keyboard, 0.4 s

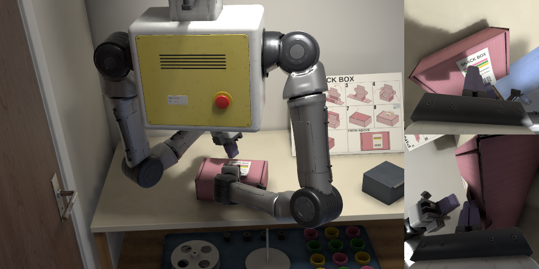R 40 928 1390, 20 34 92, -7 94 -33, 0. L 40 899 1482, 27 96 -12, 69 -28 -66, 0. Base. Camera 1028, -4 48 87, 100 7 0

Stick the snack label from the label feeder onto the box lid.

R> r1 s1 z14 L> d11 f28 s3 e1
